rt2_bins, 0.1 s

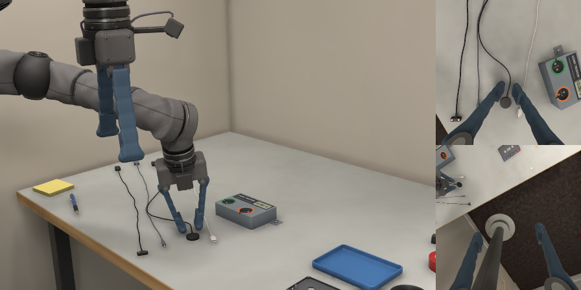R 419 -257 311, 0 0 -100, -8 -100 0, 124. L 641 14 18, 15 17 -97, 95 -30 10, 18. Camera 172 -1068 557, 43 85 -30, 89 -46 -4

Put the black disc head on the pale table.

0 128 128 128 128 128 128 0 128 128 134 128 128 128 218
